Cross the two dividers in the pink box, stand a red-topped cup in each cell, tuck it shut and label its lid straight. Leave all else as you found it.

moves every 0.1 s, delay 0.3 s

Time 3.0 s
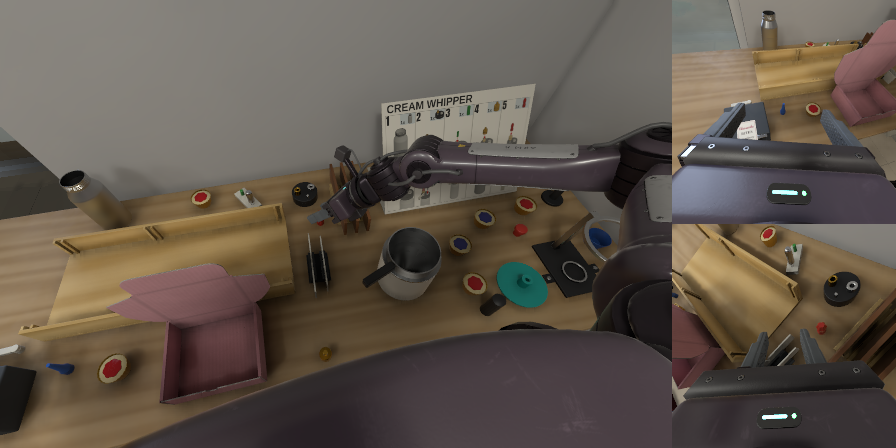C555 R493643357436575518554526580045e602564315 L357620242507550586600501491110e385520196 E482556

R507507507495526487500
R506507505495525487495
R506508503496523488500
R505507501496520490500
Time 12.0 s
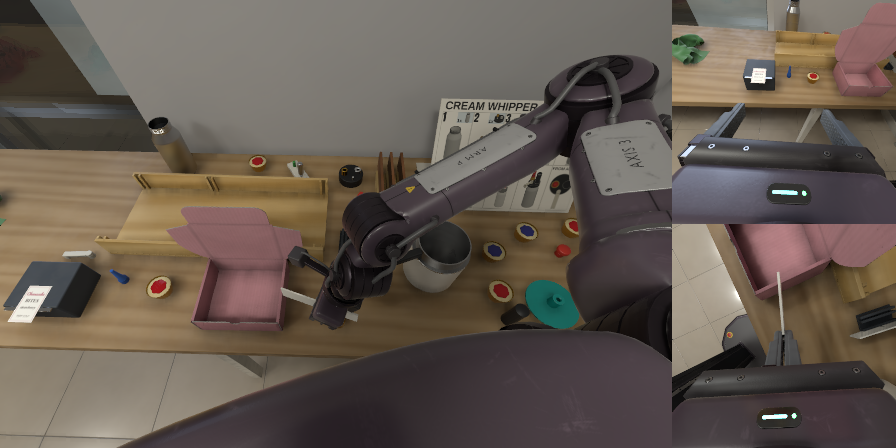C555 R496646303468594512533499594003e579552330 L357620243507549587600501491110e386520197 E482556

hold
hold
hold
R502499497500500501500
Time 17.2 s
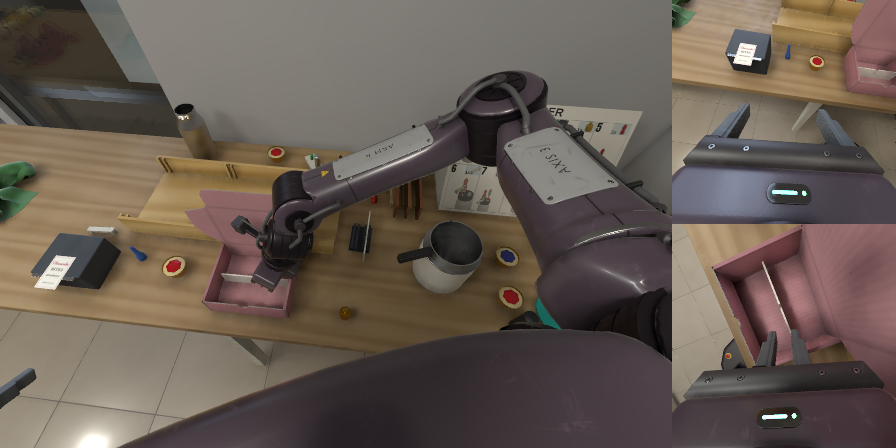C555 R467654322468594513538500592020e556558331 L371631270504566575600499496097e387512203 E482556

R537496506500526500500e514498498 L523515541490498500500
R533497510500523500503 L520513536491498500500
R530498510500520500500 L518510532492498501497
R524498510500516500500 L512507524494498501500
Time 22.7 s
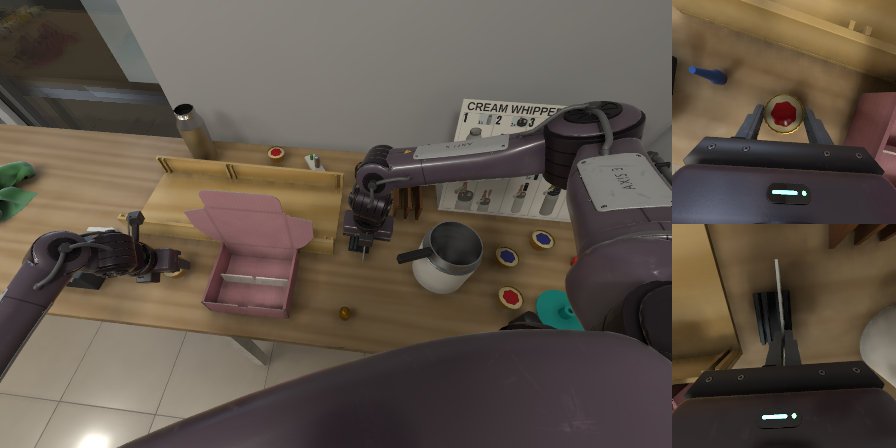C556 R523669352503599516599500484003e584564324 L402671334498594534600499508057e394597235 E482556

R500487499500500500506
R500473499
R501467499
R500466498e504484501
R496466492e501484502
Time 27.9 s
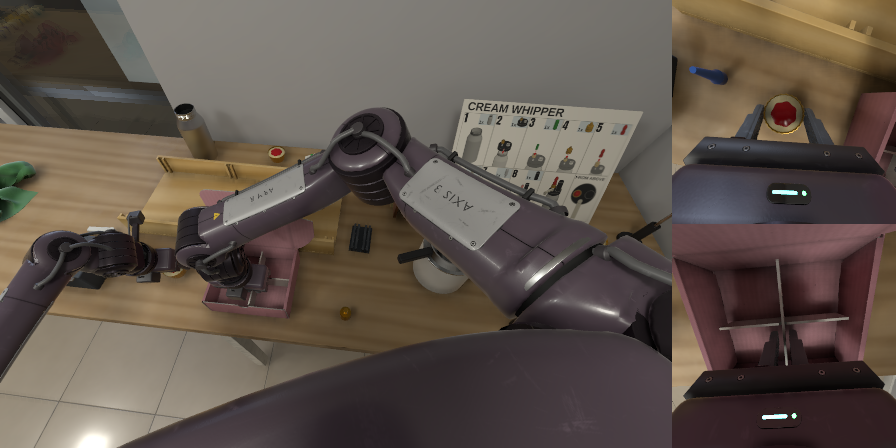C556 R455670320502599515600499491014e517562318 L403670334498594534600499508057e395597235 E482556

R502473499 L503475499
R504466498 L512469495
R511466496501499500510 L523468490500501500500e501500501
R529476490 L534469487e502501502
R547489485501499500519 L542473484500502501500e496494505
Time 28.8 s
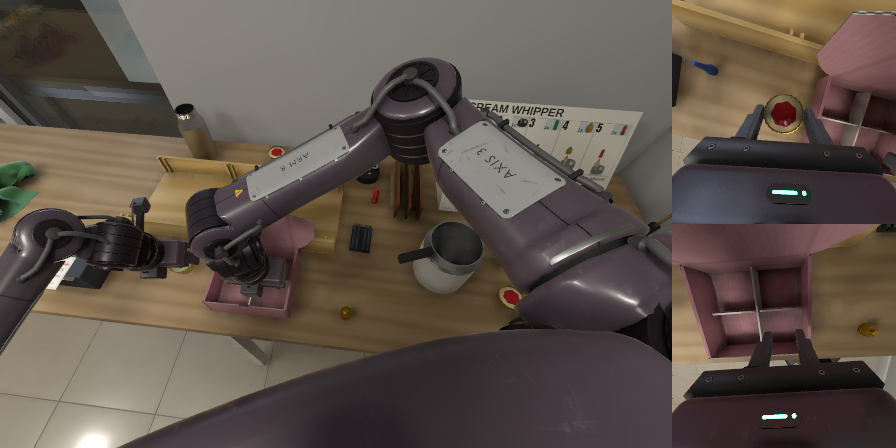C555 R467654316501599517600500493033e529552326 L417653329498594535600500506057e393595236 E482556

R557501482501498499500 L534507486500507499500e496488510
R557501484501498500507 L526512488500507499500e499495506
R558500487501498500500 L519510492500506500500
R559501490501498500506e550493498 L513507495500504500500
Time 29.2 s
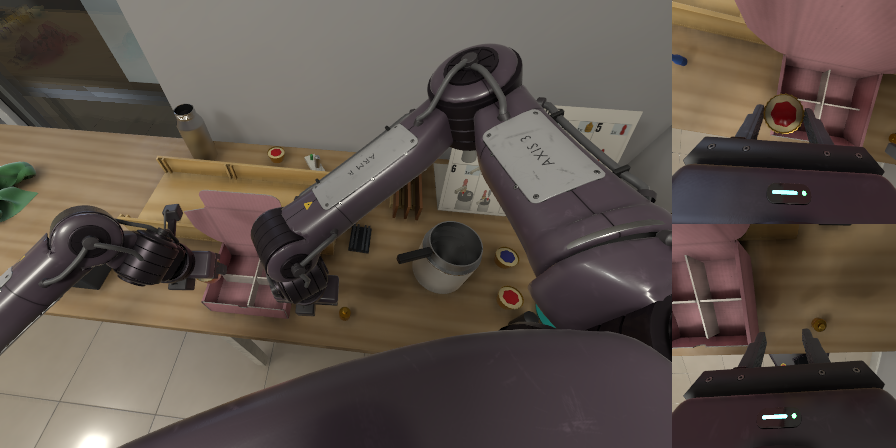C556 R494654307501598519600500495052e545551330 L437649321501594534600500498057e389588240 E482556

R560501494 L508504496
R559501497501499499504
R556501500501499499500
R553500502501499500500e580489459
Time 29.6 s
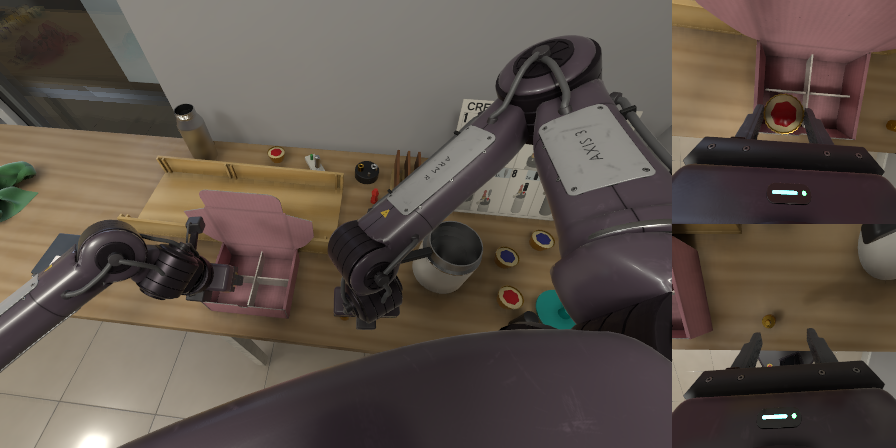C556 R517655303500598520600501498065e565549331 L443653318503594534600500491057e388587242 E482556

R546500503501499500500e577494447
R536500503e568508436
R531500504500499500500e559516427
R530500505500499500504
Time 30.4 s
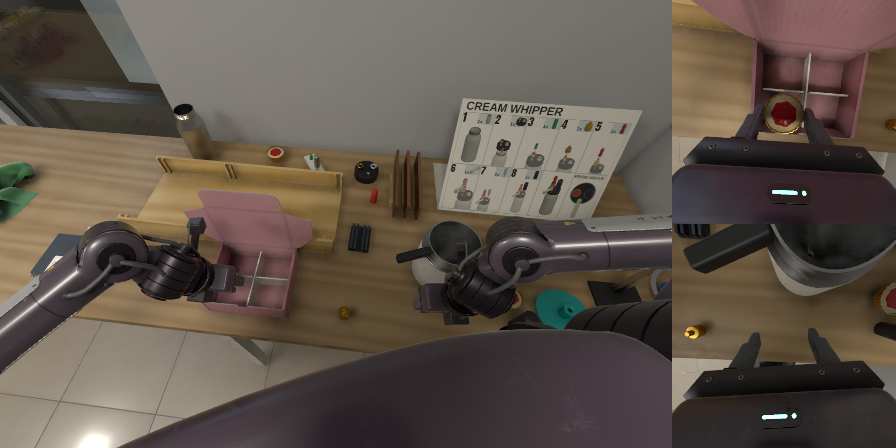C556 R557655306499598522600501501069e625551287 L444653318504594534600500491057e388587242 E482556

R554501508501498499500
R556500509
R554500508501499500504e496493468
R547500507501499500500e496495479
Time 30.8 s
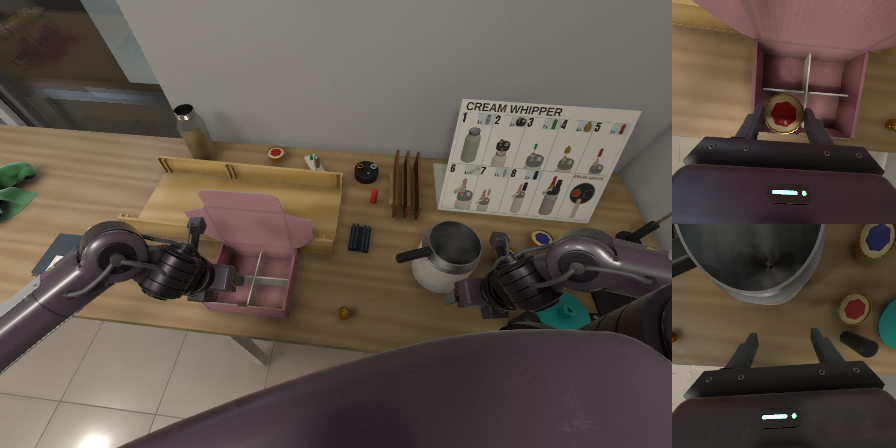C555 R574655309499597523600501502076e631551257 L444653319504594534600500491057e388588242 E482556

R539500506501499500500e497497487
R529499504e499500493
R520499503
R511499501501500499500
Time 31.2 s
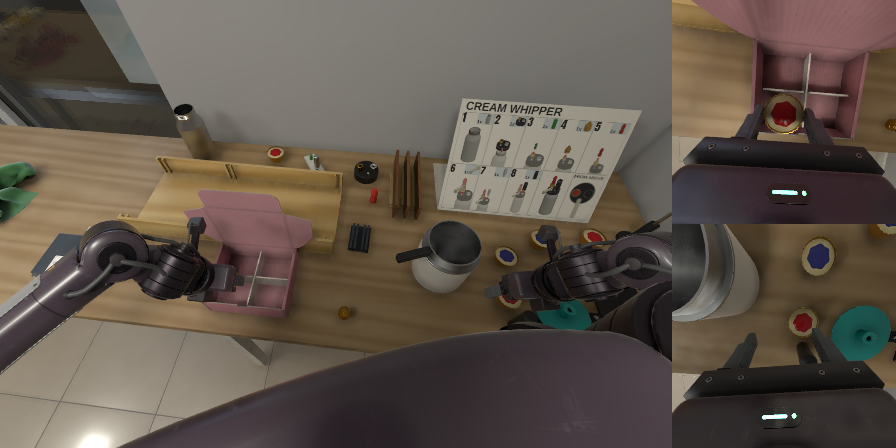C555 R599656313498597524600501504080e629546241 L443653319503594534600500491057e388587242 E482556

hold
L499499499
hold
hold
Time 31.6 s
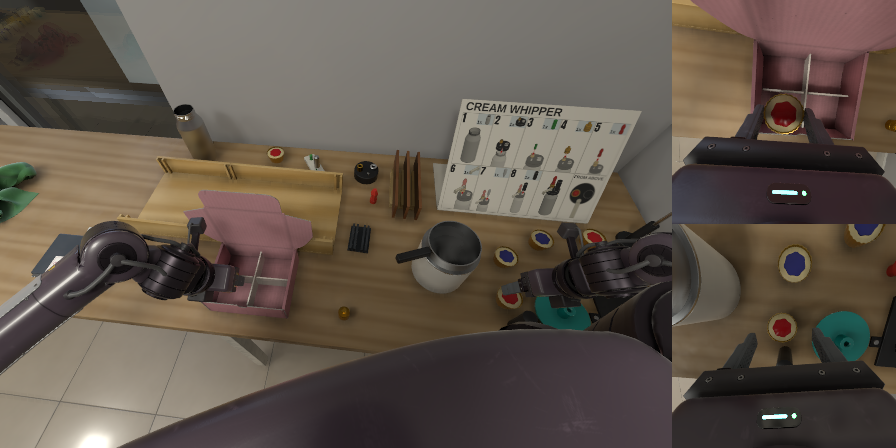C555 R607656315498597525600500505080e628546239 L443653319504594534600500491057e388588242 E482556

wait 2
R497499498 L498500499
hold
L499499498
hold
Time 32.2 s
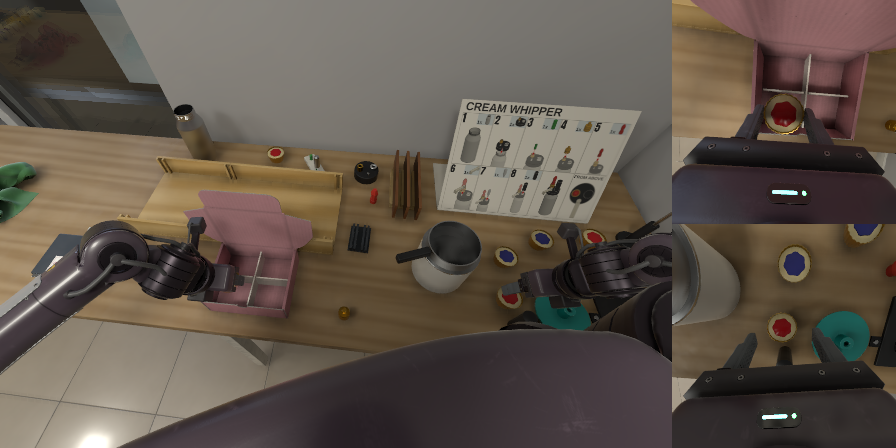C555 R607656315499597525600500505080e628546239 L443653319504594534600500491057e388588242 E482556

hold
R499512501500500500497 L499508499
R498524503 L498516498
R498526503 L498519498
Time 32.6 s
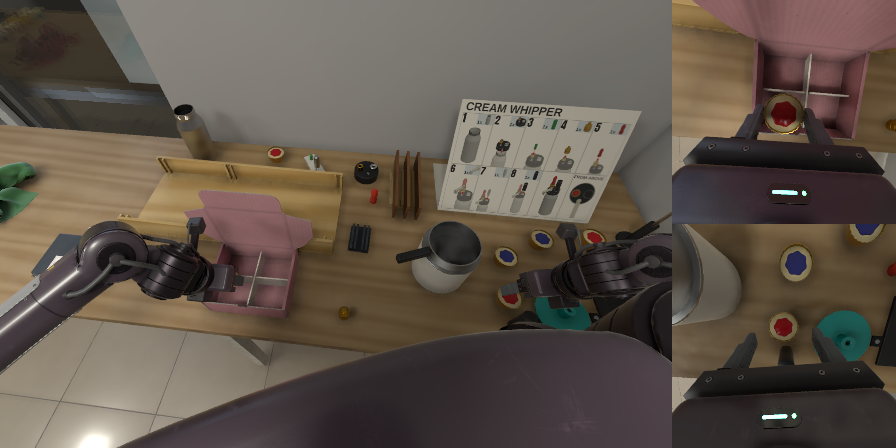C555 R607656314499597525600500505080e629546239 L443653319504594534600500491057e388587242 E482556

R499523501 L499518499500501499500
R499518499500500500497e503499524 L499517498
R499513498e502496522 L499516497500500500500
R499507499500500500497e501499514 L500514498
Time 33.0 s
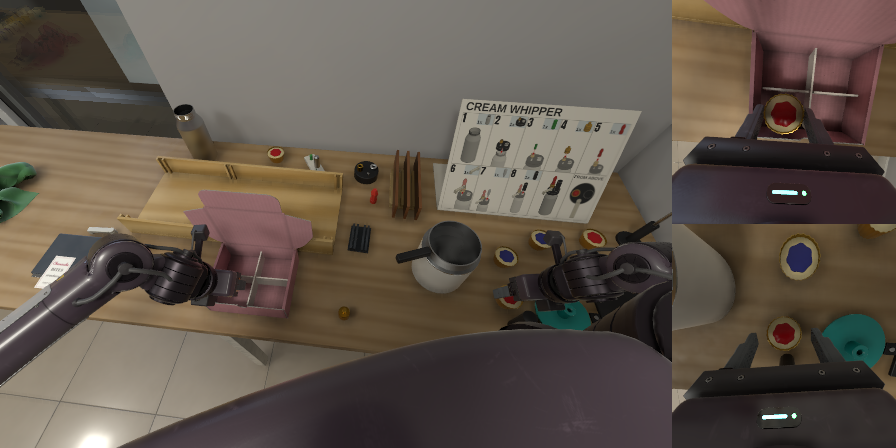C555 R606666316499597524600500505077e630548246 L443660318504594534600500490057e388589240 E482556

Re500499505 L500511499
R499499499501500500497 L499510499
L500508499
L500505498
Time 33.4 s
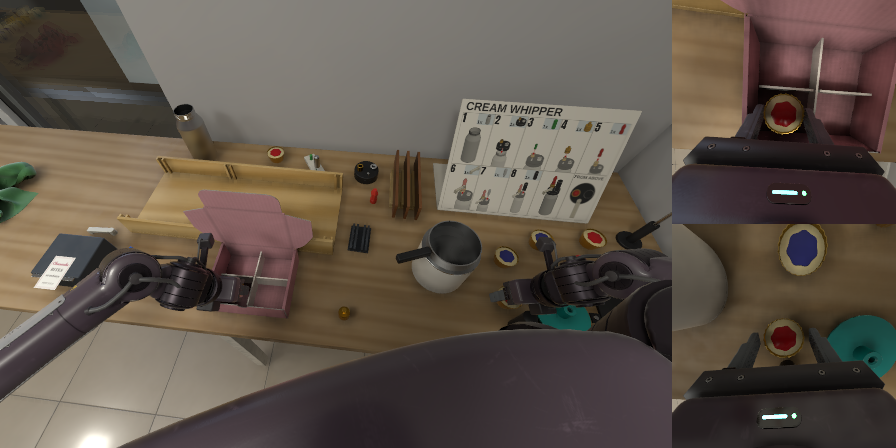C555 R606671316499597524600500505070e631547254 L443667318504594534599499490057e389590239 E482556

hold
hold
R500499499500500500497 L499499499500500500504
hold
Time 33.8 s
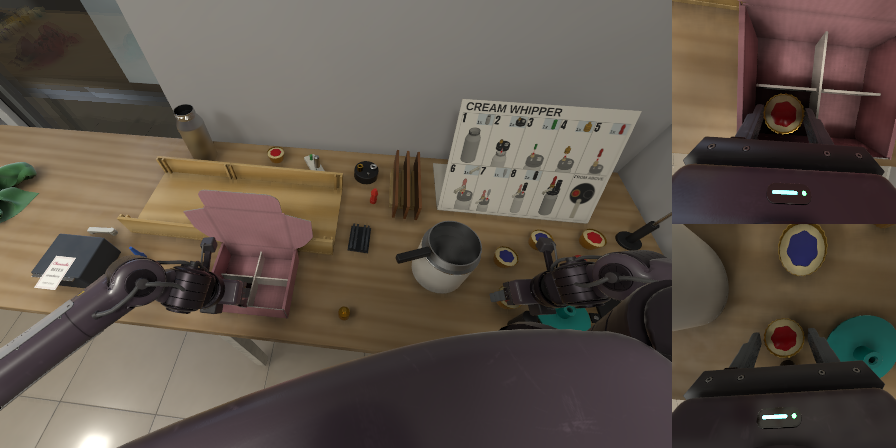C555 R606671316499597525600500505067e631547254 L443670318504594534599499490057e389592238 E482556

R499499498500500500497
hold
R499499499500500500497
hold
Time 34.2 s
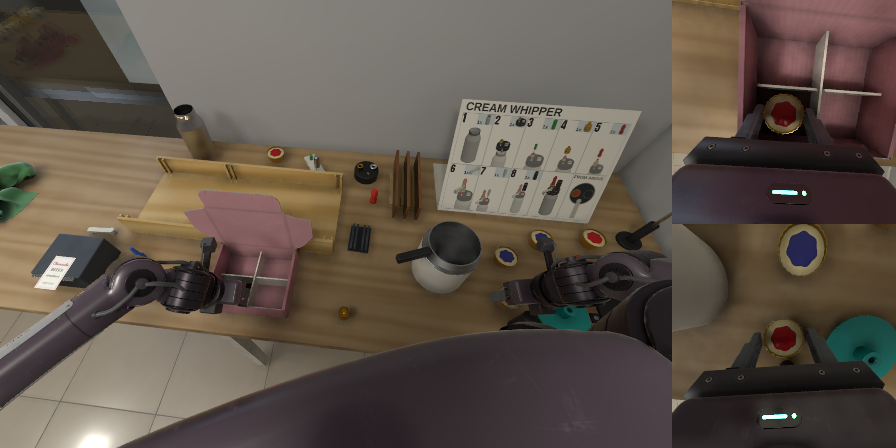C555 R606671316499597525600500505061e631547254 L443670318504594533599499490057e389592238 E482556

R500499499500499500497
hold
hold
hold
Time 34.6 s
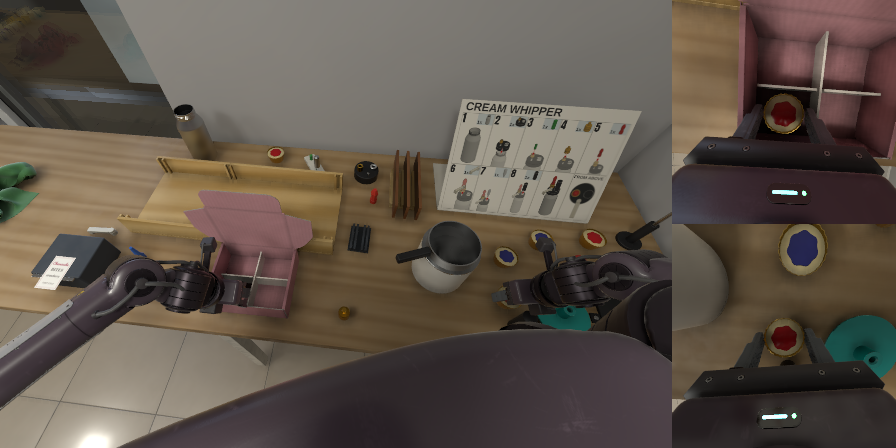C555 R606671316499597525600500505057e631547254 L443670318504594534599499490061e389592238 E482556

R499485499 L499491499
R499471499 L499481498
R499463498e497493475 L498471496
R499460498e495493473 L494466492501502500497
R498456503500501500500e496493481 L478467488501508500496
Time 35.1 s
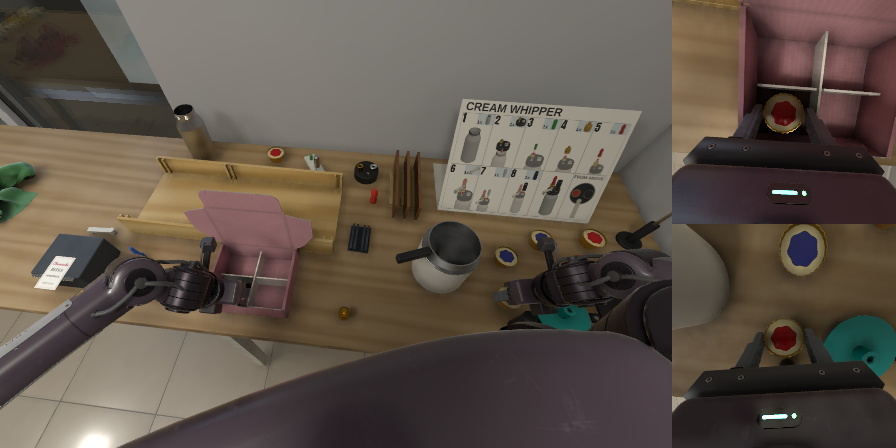C556 R606668316498597524600500506057e630546252 L443669318504594533599499490061e389591238 E482556

R496453507e497494487 L462471485500514500500
R492448514500501500500e499497496 L454473484501517499500
R489448518500502500500e501501504 L452476482501518499500
R479452521500503500500e504504519 L453476483502518500500
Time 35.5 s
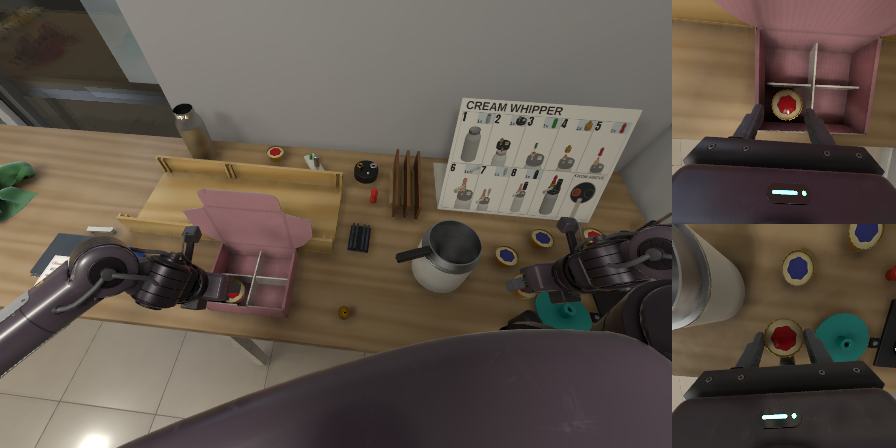C555 R606651316499597524600500505057e628542240 L438655315506594534599500485061e384585235 E482556

R468460520e506507532 L457478485502517500500
R455475517500502500500e507509542 L463481487501514499500
R446489513e504505553 L469484489500511499497
R443497510500501500500 L477489491500508500500
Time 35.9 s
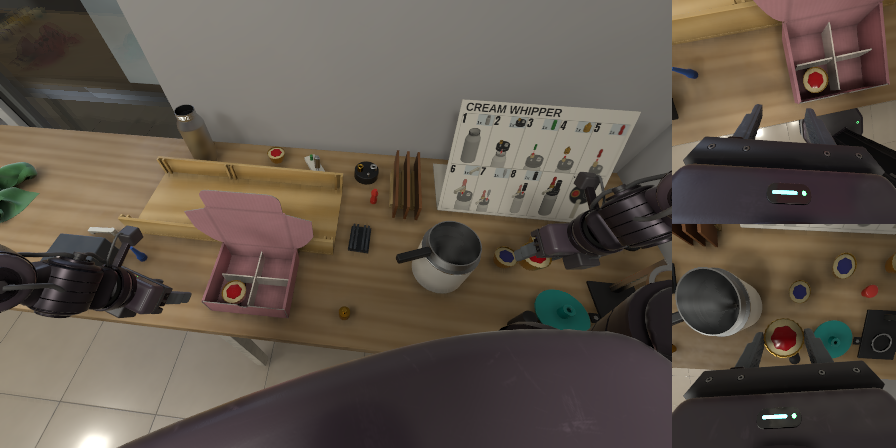C555 R600629324499597525600500502057e629542242 L418644308515593533591500459061e377568219 E482556

R445500507500501500500 L485493493500506500497
R462500504500501500500 L492496496
R481500501 L498498498501501500497
R490500500
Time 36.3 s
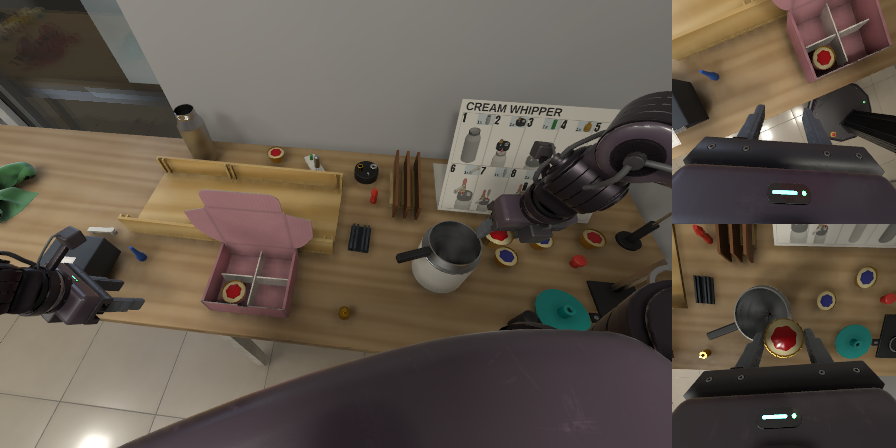C555 R578622330500597525600500500057e631545264 L404637304522593531582500443054e375559211 E482556

R491500499 L502499497500500501497
R490500500
R489500501 L500500500500500500497
R490500502500501500500
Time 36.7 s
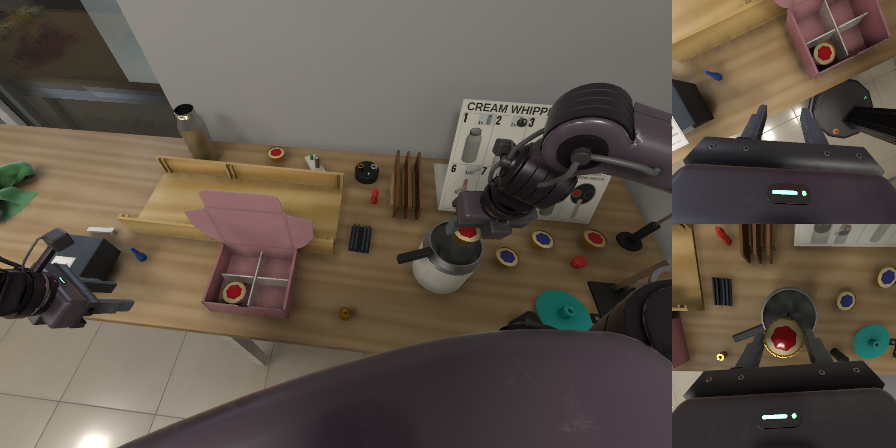C556 R566622332500597524600500499057e629547277 L402636302523592531580500440048e376557209 E482556

R490499501 L500499500500500500497
R489499500
R489500500 L501499498500500500497
R486500500e491495520 Le499501501
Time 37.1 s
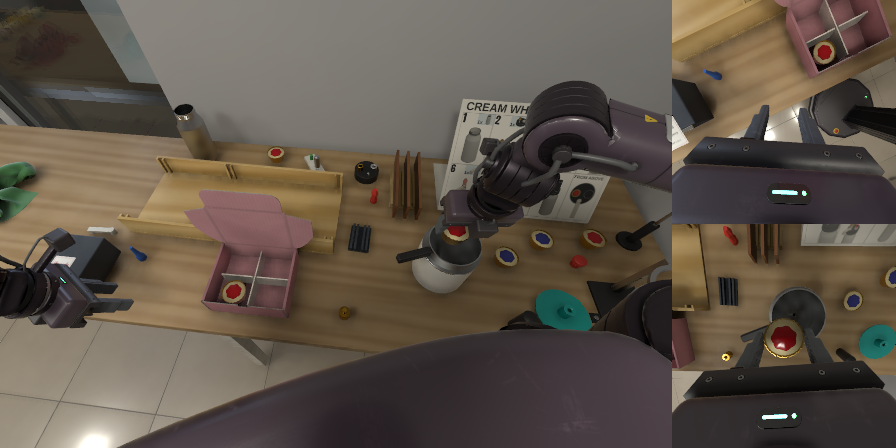C555 R562622332500597524600500498057e626549284 L402636303522593530580500440042e376557209 E482556

R468501502e477488540 L500499499500500500497e500502502
R448503504501501500500e459482561
R442508498500502500500e448477562 L499501500500499500497
R443512490e440470553
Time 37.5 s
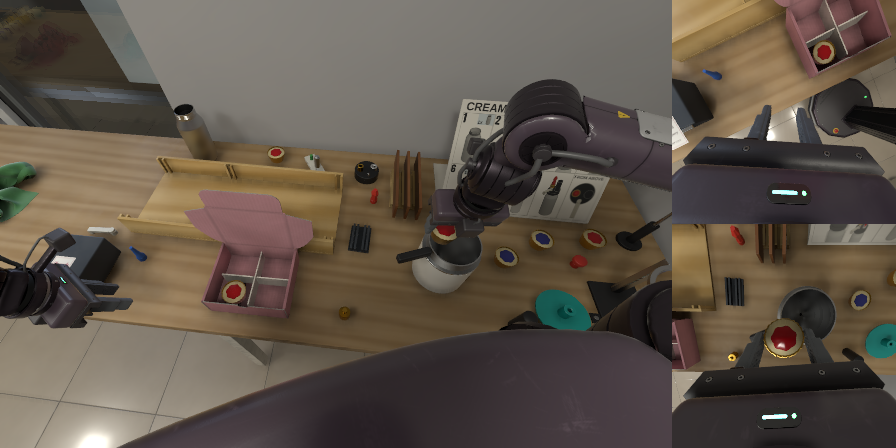C555 R556623333500597524600500498057e623549290 L402636302522593530580500440036e376558209 E482556

R447517483500501500500e433473546 L500499498500500500497
R451520477e428482538
R453522475500501500500e427492530
R453523476e427504522
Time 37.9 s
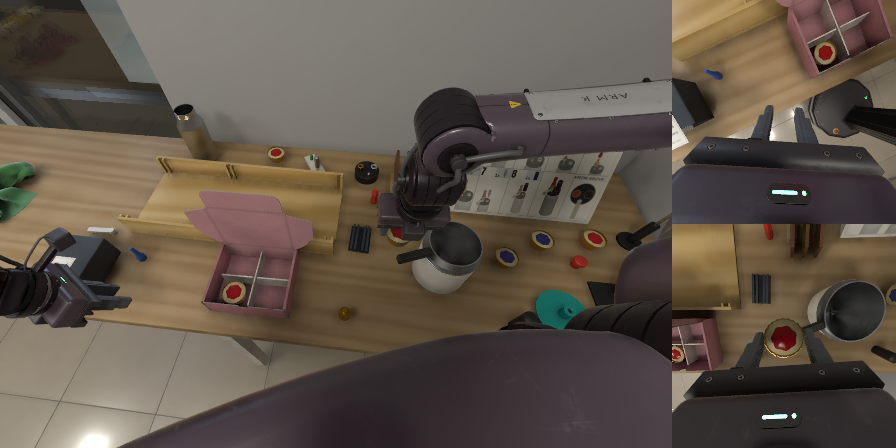C556 R532626332501597524600500496057e602539315 L402636302522593530581500441030e376558209 E482556

R452523476500501501500
R450522478500501501500
R449521483500501501500e433510499
R449520489500501501500e438507493
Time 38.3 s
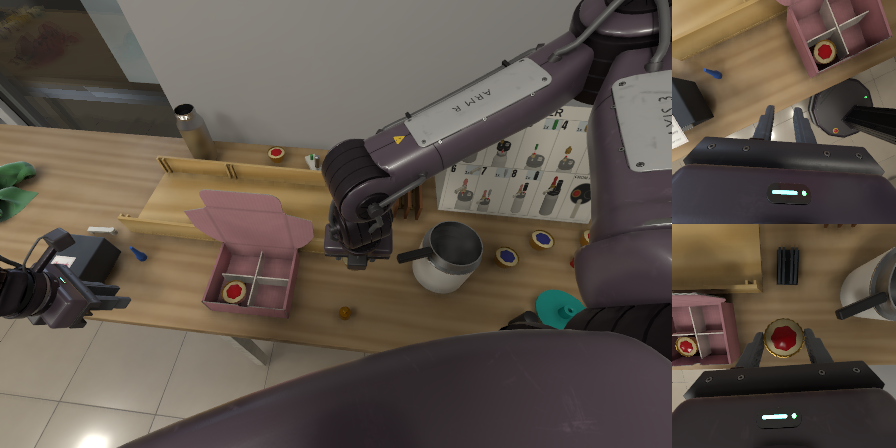C555 R511636323502597525600499494057e569534329 L402636302522593530581500441027e376558209 E482556

R449517495500501501500e448512490
R451514499e455516488
R459511502e464514488
R468509503500501501500
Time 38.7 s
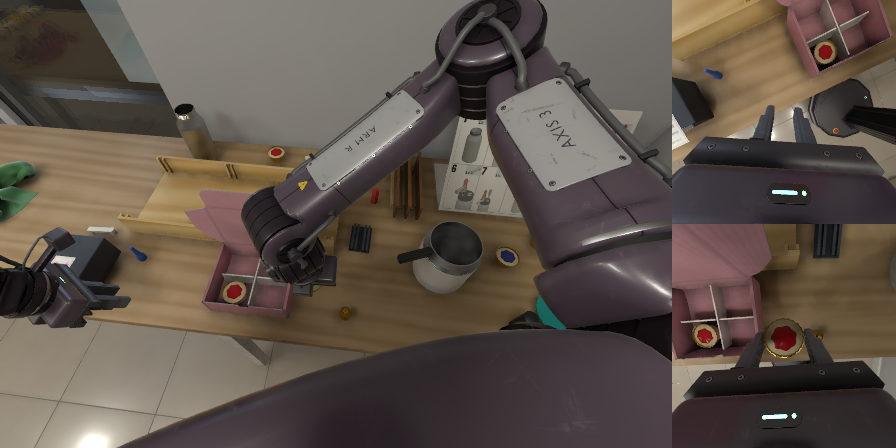C556 R491645316502597525600500492057e541540329 L403636302522593530581500441027e376557209 E482556

R477506503
R485503501
R493501500
hold
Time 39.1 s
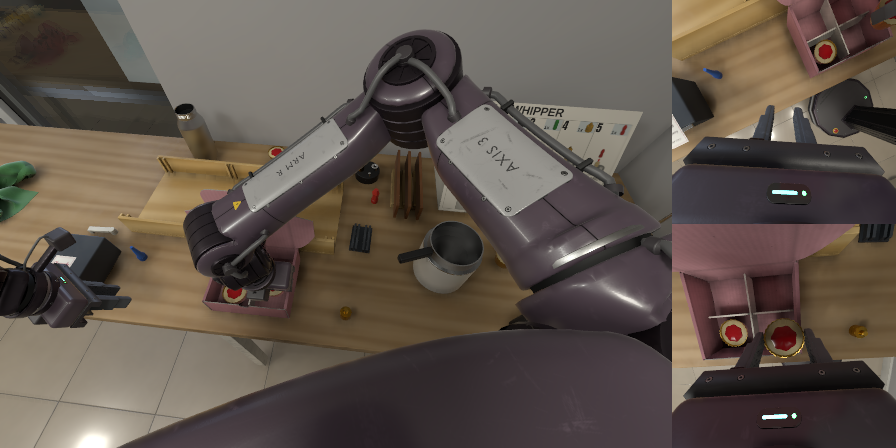C555 R469652316502597525600500491057e525546324 L403636302522593530581500441027e377558209 E482556

hold
hold
hold
R502499499
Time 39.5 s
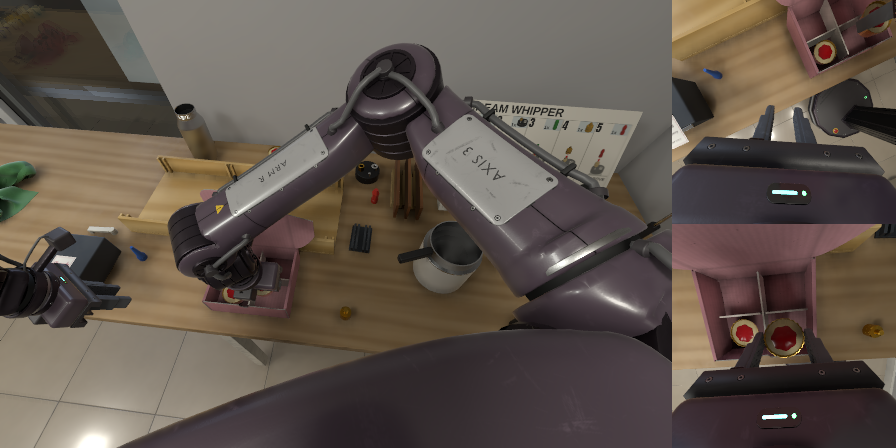C555 R464653316502597524600500490057e522547323 L403636302522593530581500441027e377558209 E482556

R503499500 L503499499
R503499500
hold
R502499499
hold
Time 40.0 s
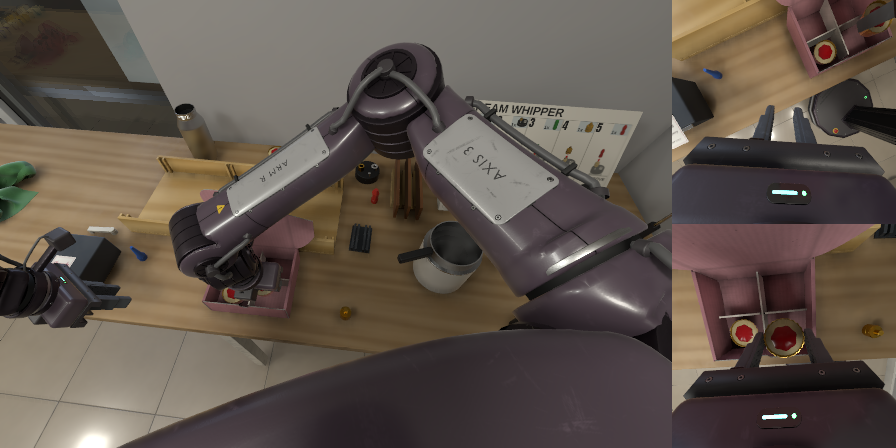C555 R465653316502597525600500490057e522547323 L403636302522593530581500441027e377558209 E482556

R502500499
R502507498
R502514498
R502518498
R502518499
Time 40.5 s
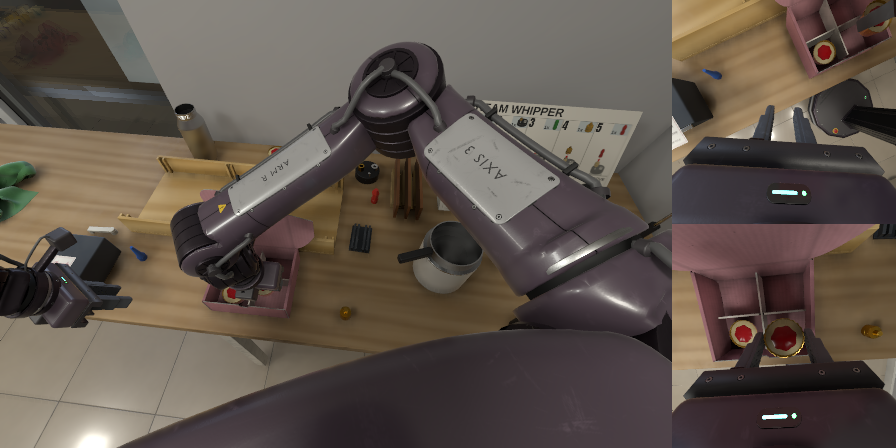C555 R465653317502597525600500490057e522547323 L403636302522593530581500441027e377558209 E482556

R502517499500500500500
R501516499
R501513498
R501510499
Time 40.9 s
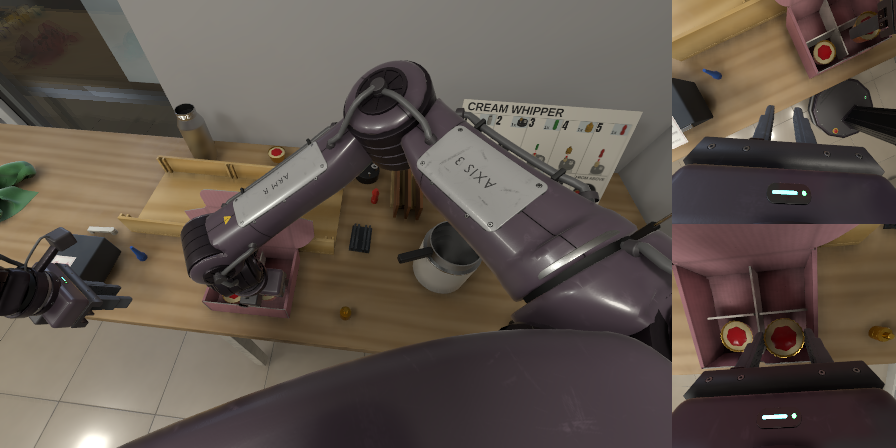C555 R466660316502597525600500490057e521552322 L403636302522593530581500441027e377558209 E482556

R502510499
R502509500500500500503
R501505500
R501501499
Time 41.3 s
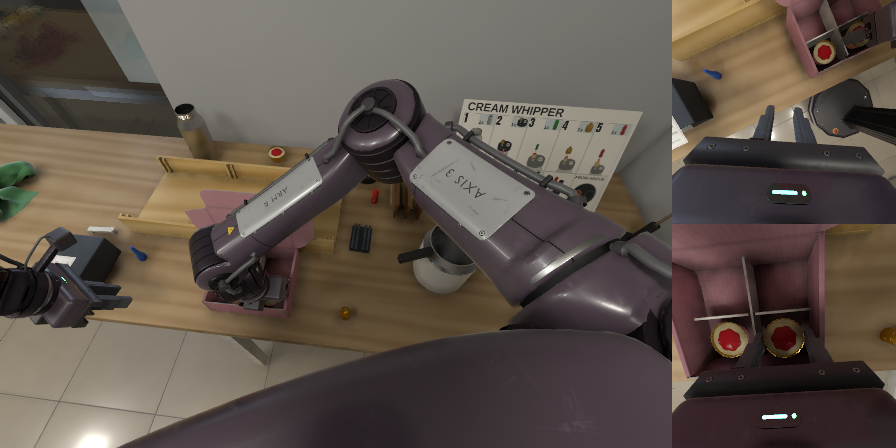C555 R465667316502597524600500490057e520556321 L403636302522593530581500441027e377558209 E482556

hold
hold
hold
hold
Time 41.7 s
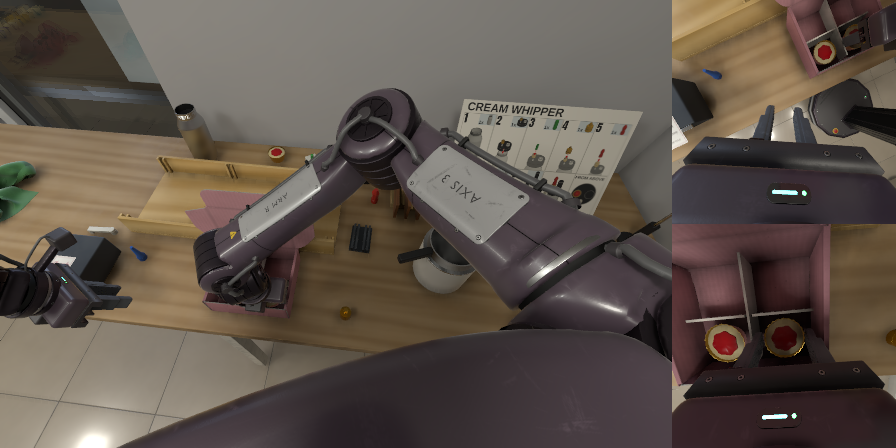C555 R466670316502597524600500490060e519558321 L403636302522593530581500441027e377558209 E482556

R501490499
R502479499
R504469497
R510464495
R527465495
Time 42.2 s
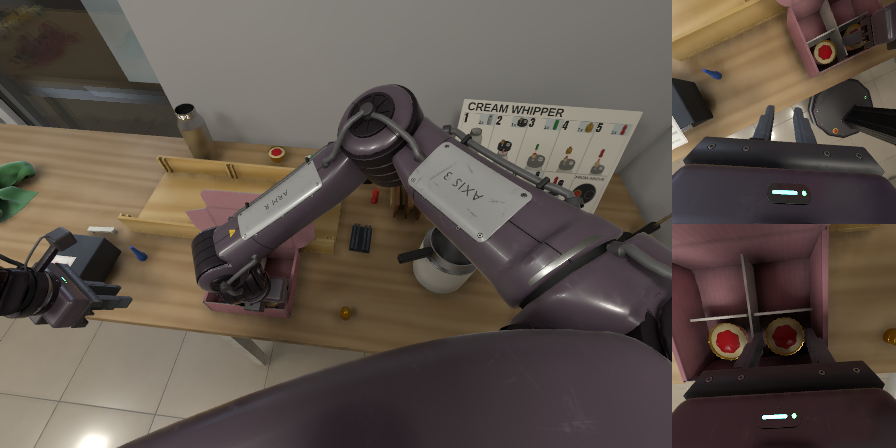C555 R465667316502597524600500490060e520557321 L403636302522593530581500441027e377558209 E482556

R545469498500500500503
R554473503
R556475507500500500504
R555477514
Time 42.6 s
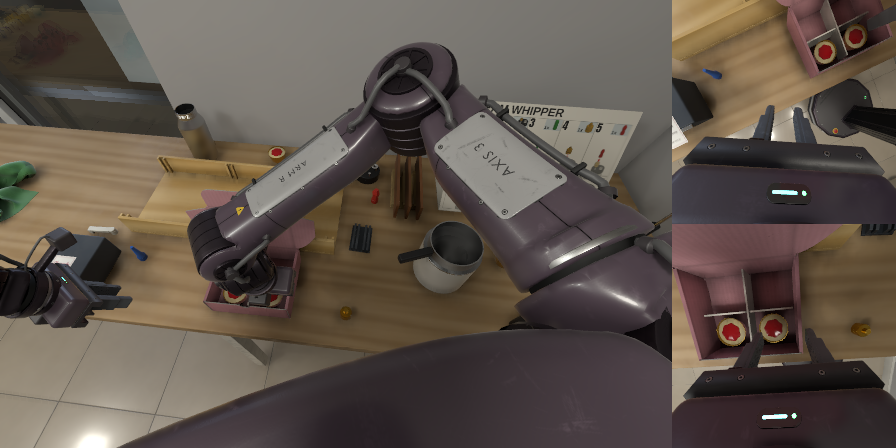C555 R474652315502597524600500491060e527548325 L404636302522593530581500441027e377558210 E482556

R552479521
R550482528e559482496
R548484532
R547485535500501499500
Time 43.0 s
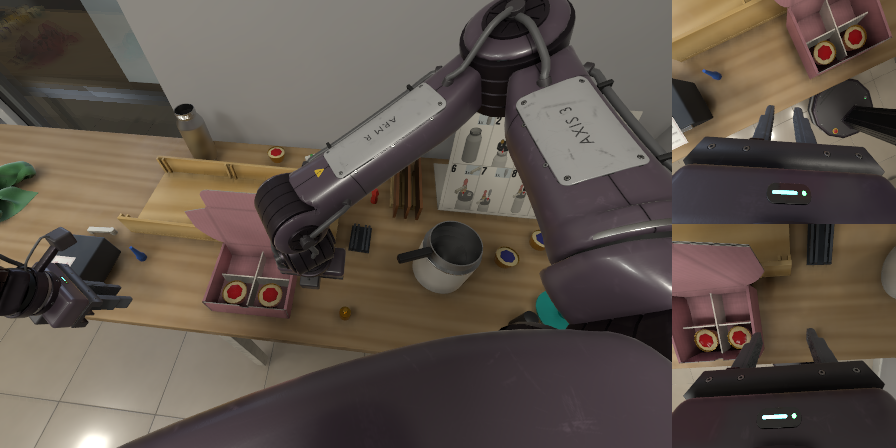C555 R497641320501597525600501491064e550539331 L403636302522593530581500441027e376558209 E482556

R548486535500501499504
R550487533500502499500
R553488529501504499505e550500474
R555491524501506499500e546504472
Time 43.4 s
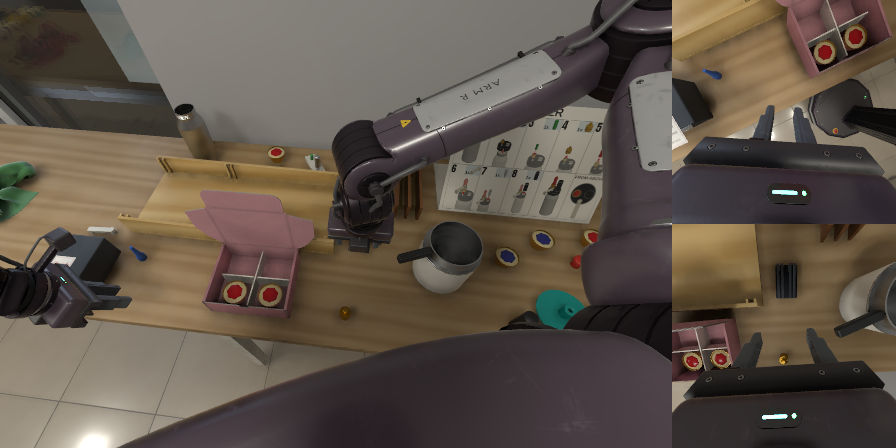C555 R518634334502597524600500490064e577533327 L403636302522593530581500441027e376558209 E482556

R558494519501508499500e544509469
R560496513502510499500e540510466
R561498509502512498500
R561499506502513498500
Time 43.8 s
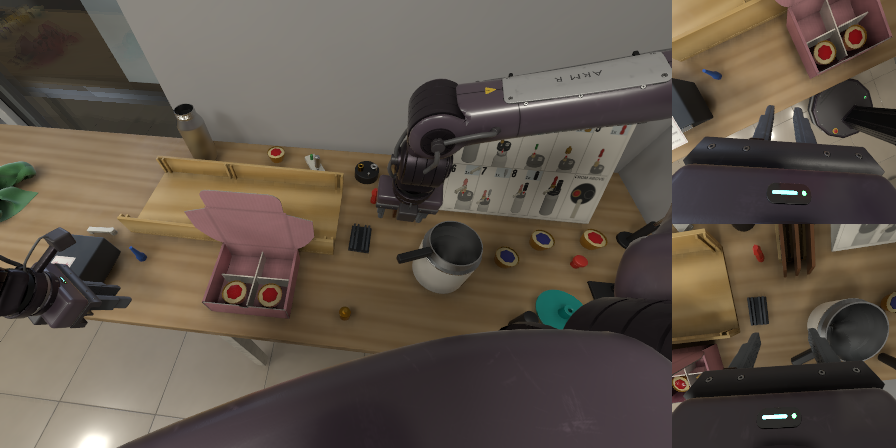C556 R538630346504597525599499485069e601533315 L403636302522593530581500441027e376558209 E482556

R561500504502514498503
R562501504502514498500
R562501504503513498504
R562501504503513498500
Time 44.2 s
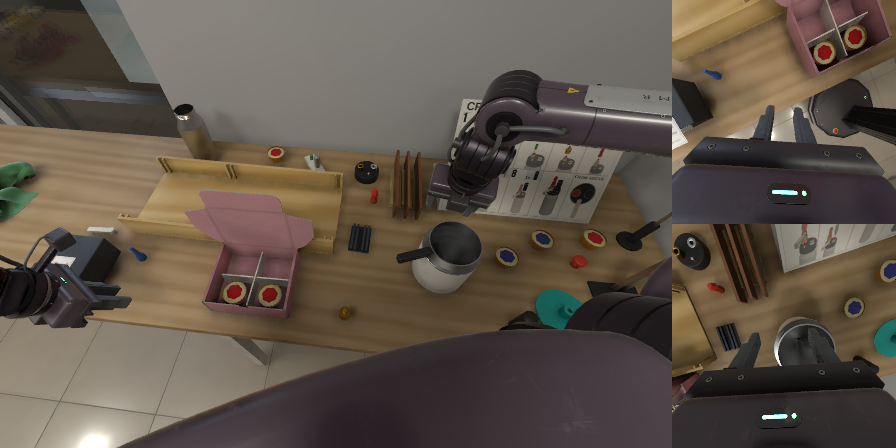C555 R567629351511596526594498465069e618540299 L403636302522593530581500441027e376558209 E482556

R562502503502514497500e509511474 Le499502502
R561506503502514497500
R560510502502514498503
R559512502503514498500
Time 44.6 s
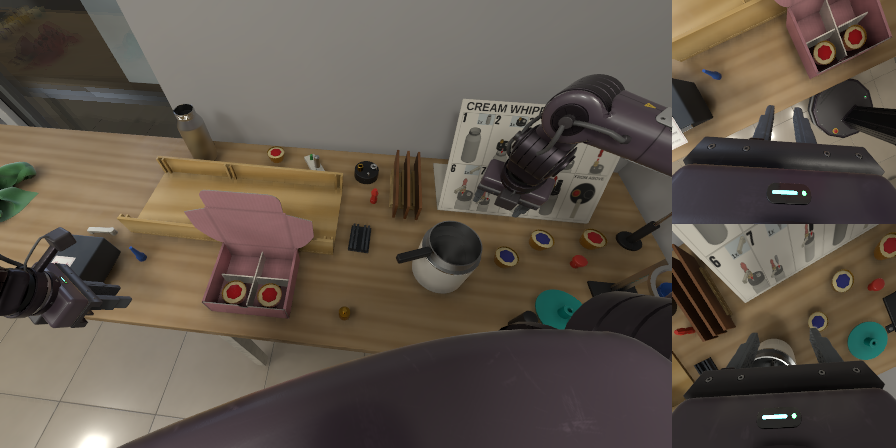C555 R595630353519595526585498447073e627552281 L403636302522593530581500441027e375558209 E482556

R558514502503515498500
R558517501502515498500
R557520500502514498500
R556521500503514497500
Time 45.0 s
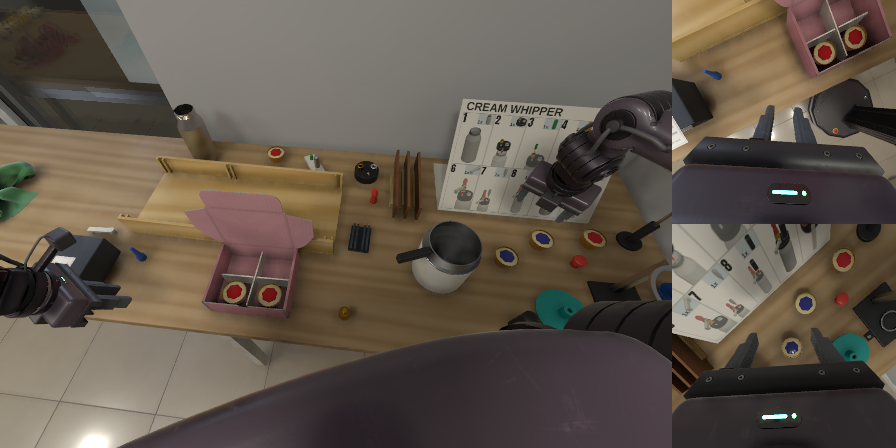C555 R622635355527593523571497430076e629554272 L403636303522593530581500441027e375558210 E482556

R555520500503515497503
R554519501503514498500
R551519501502513498504
R544516500502512498500
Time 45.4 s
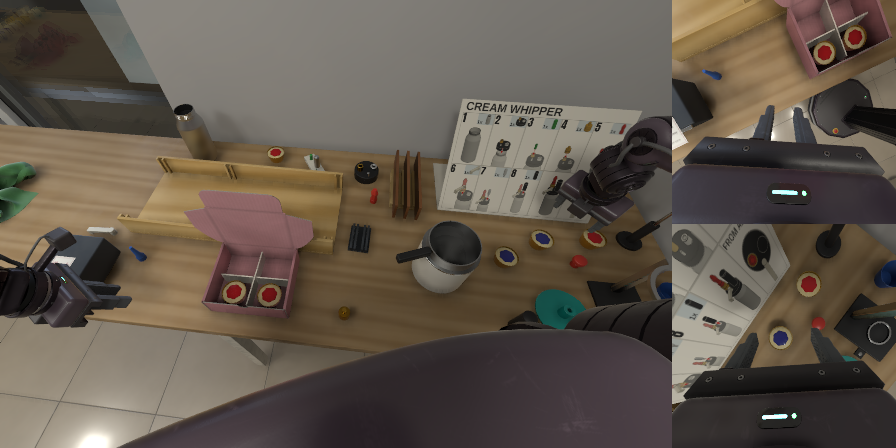C555 R648645355535592519553497415076e629553272 L403636303522593530581500441027e375558210 E482556

R535513501502509499500
R525509501502507499500
R517505500501505499500
R508502499
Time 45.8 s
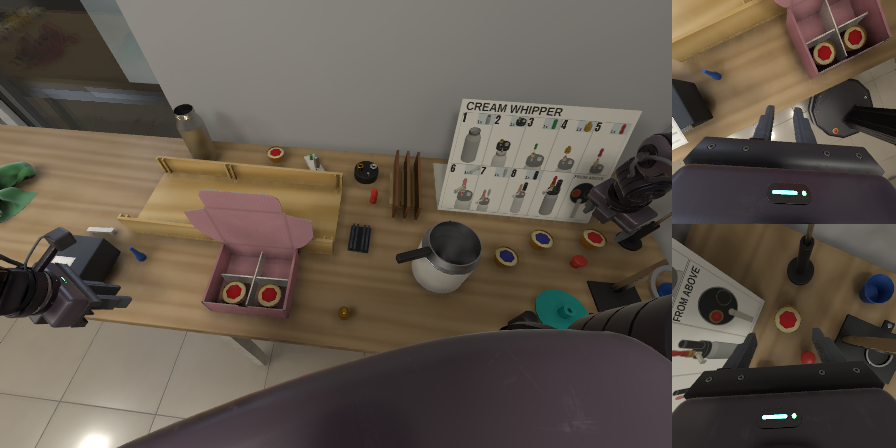C556 R669653355540590514535499407080e626552282 L403636303522593530581500441027e375558209 E482556

hold
hold
hold
hold
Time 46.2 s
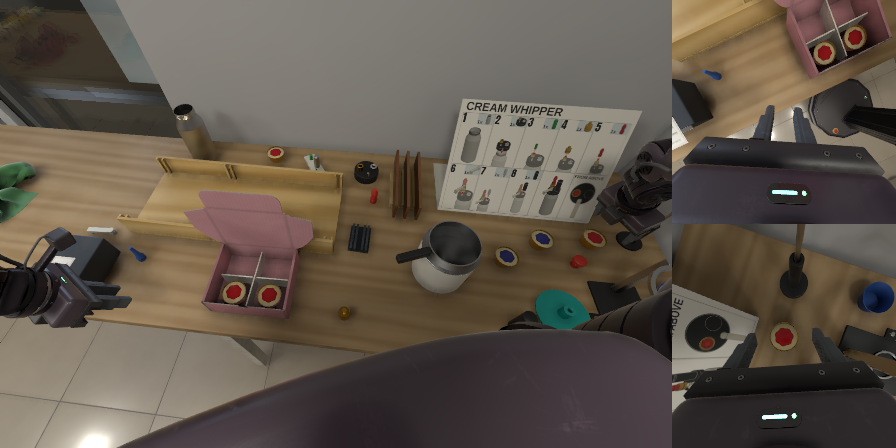C556 R676655356542590513530499405080e624552288 L403636302522593530581500441027e375558209 E482556

hold
R498499498
R497499498
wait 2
R499510499501500500497
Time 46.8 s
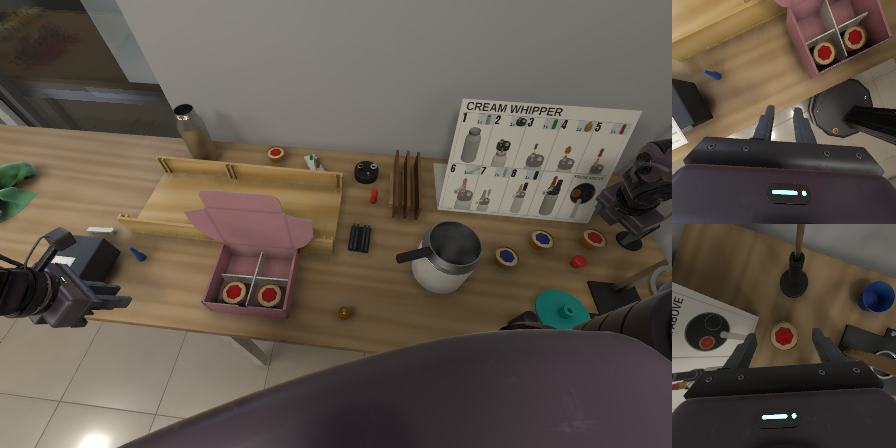C556 R676655356542590513530499405080e624552288 L403636302522593530581500441027e375558209 E482556

R499523500501500500496
R499526500e490513516
R499523499
R499519498
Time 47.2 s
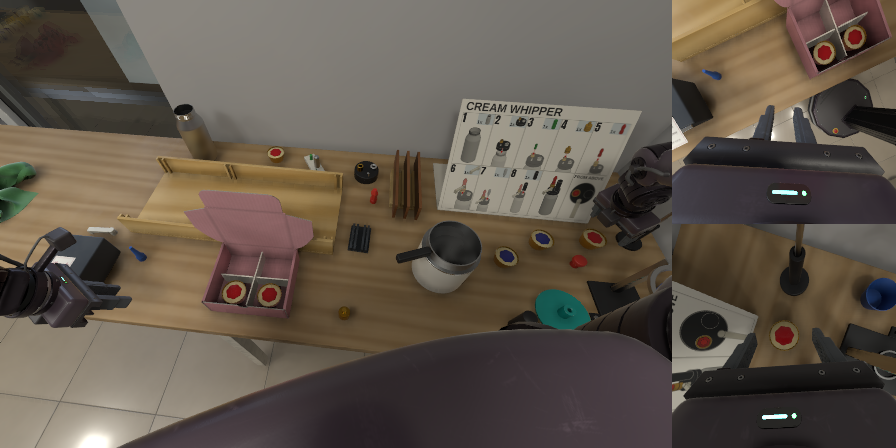C555 R676657356542590513530500405080e623552290 L403636303522593530581500441027e375558210 E482556

R499513499501500500497
R499506498
R499500498500500500497
R499499499
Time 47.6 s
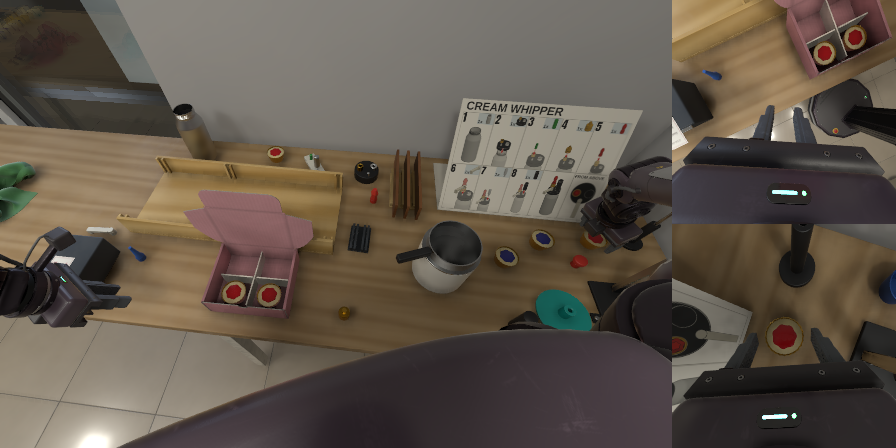C556 R675669356542590513530500405073e619557295 L403635302522593530581500441027e375558209 E482556

R500499499500500500497
hold
R499498499500500500497
hold
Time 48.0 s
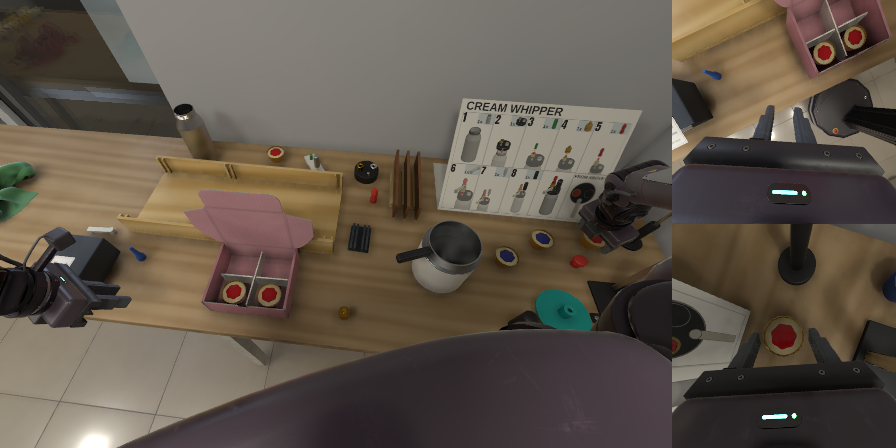C555 R675670356542590513530500405067e619558297 L403635302522593530581500441027e375558209 E482556

R500498499500500500497
hold
R499499498500500500497
hold
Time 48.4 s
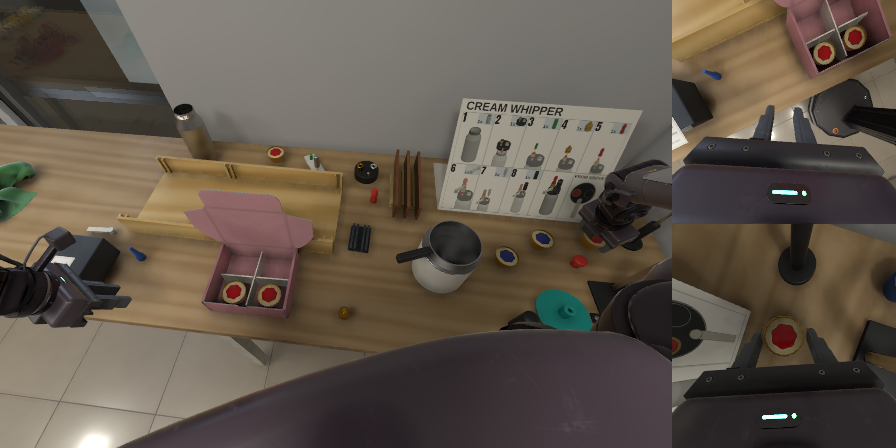C556 R675670356541590513530500405064e619558296 L403635302522593530581500441027e375558209 E482556

R499499499500500500497
hold
hold
hold
